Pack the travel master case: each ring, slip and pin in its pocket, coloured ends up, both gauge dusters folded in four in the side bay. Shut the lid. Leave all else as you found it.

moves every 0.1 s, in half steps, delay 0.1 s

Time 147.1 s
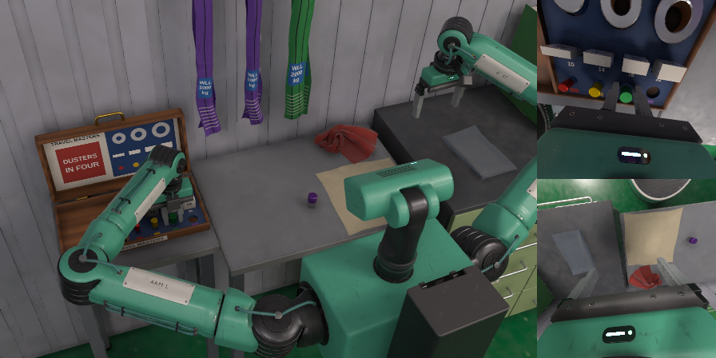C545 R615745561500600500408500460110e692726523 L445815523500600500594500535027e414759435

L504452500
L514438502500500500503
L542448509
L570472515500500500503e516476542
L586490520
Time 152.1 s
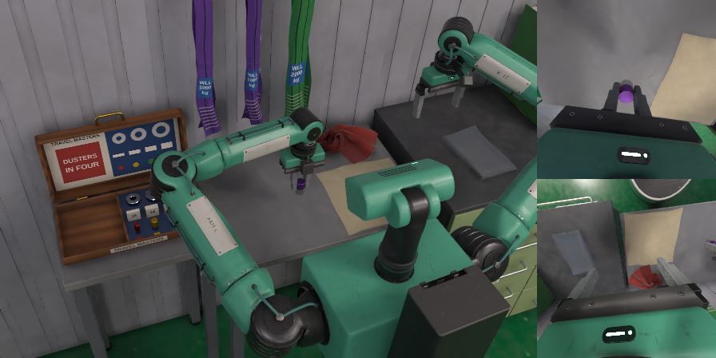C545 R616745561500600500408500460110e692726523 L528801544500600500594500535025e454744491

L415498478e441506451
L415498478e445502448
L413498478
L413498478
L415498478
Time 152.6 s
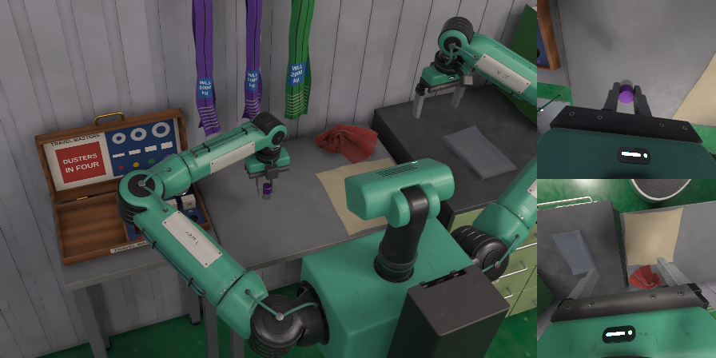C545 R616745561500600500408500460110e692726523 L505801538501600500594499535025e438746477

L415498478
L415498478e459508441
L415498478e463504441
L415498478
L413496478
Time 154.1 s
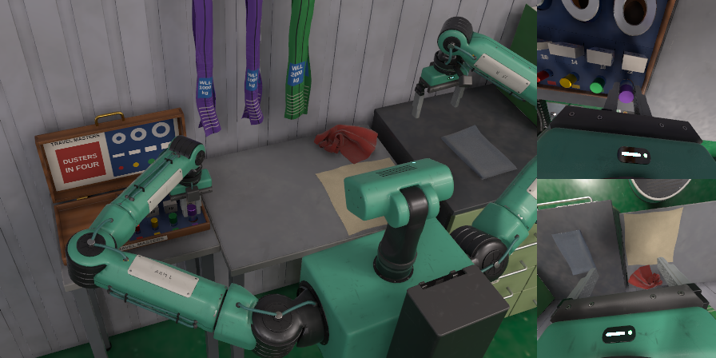C545 R615745561500600500408500460110e692726523 L457811527500600500594500535025e417757443

hold
hold
hold
L503498499
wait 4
L502498496
hold
L501500498
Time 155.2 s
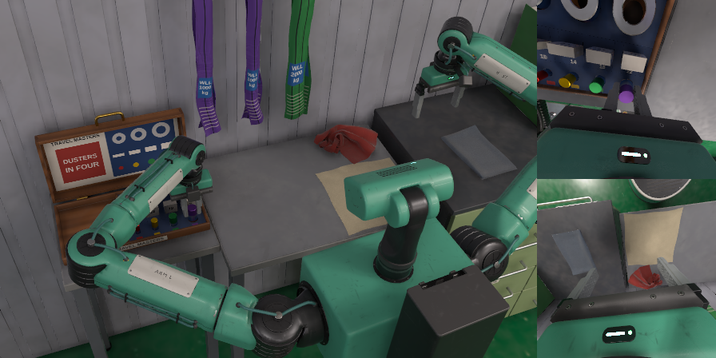C545 R615745561500600500408500460110e692726523 L458811527500600500594500535025e417757443

hold
L501502498
L501504498
L501506498
L501506498
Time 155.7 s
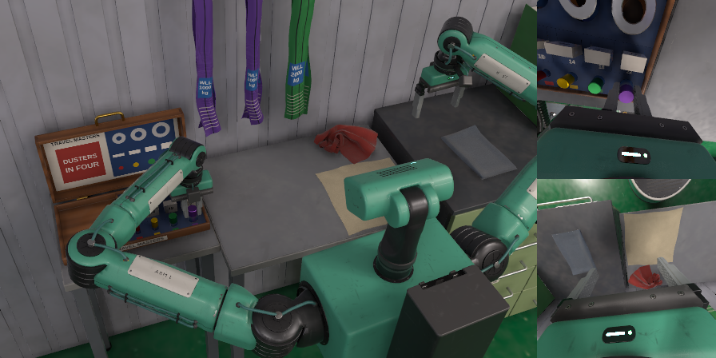C545 R615745561500600500408500460110e692726523 L458812527500600500594500535025e417757443

L499506497
L499506497
L501508498
L501508498
L501508498
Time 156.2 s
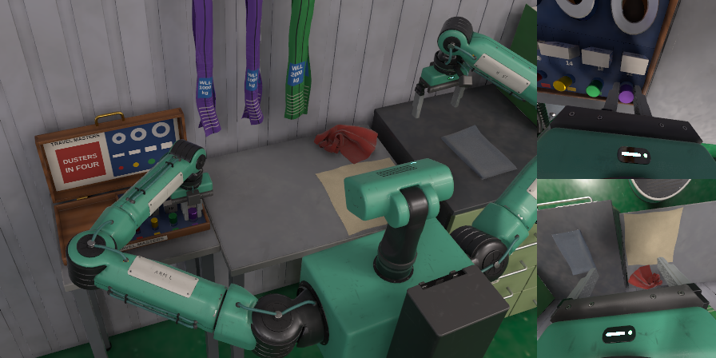C545 R615745561500600500408500460110e692726523 L458815527500600500594500535025e417758443

L501510498
L501514498
L501498498
hold
hold
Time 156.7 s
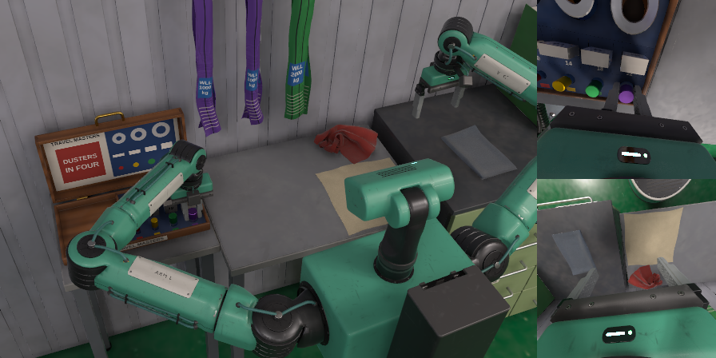C545 R615745561500600500408500460110e692726523 L458815527500600500594500535025e417758443

hold
hold
hold
L499500497500500500510
L499500497500500500507
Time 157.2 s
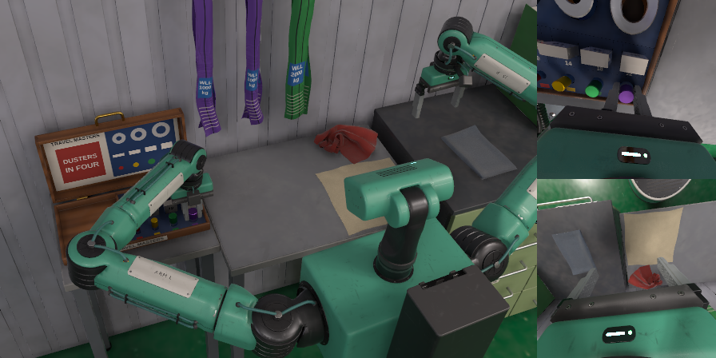C545 R615745561500600500408500460110e692726523 L458815527500600500594500535026e417758443

hold
L500498500
hold
L501498498
hold
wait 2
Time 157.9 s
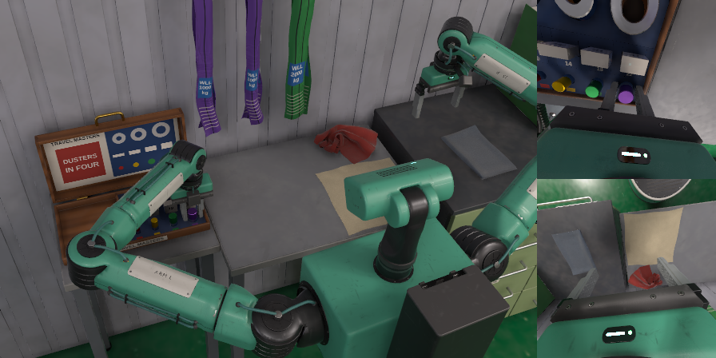C545 R615745561500600500408500460110e692726523 L458815527500600500594500535032e417759443

R501502498500504500500 L501488498
R498508499500508500493 L501474498
R497518501500514500500 L503452499
R497526503500522500493 L506436501500502500500
R497530503500528500500 L526438505500512500500
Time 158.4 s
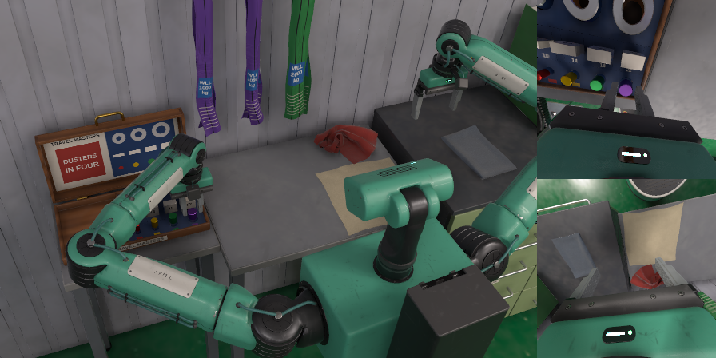C545 R615748561500600500405500468096e693727523 L458808527500600500594500534032e417757443

R495532502500530500494 L549452509500522500503e517474534
R494534504500530500500 L564472514500528500500e520478542
R497536503500528500493 L568488516500530500500e522488548
R494536504502530501500 L568496514500532500500e523496550
R494534504500530500494 L568496514500532500500e524494549
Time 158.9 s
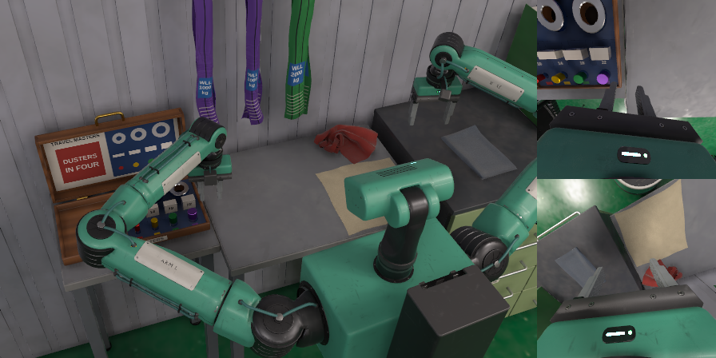C545 R614757563500600500400500495083e693729524 L472799531500600500599500513035e421751452

R495534502500530500500 L568496514501530498500e527492550
R495534502500530500493 L570496515501530498503
R495534502500530500500 L568496514500530500500
R494534504500528500494e498502504 L568496514500530500500
R494534504500530500500 L568496514501532498500
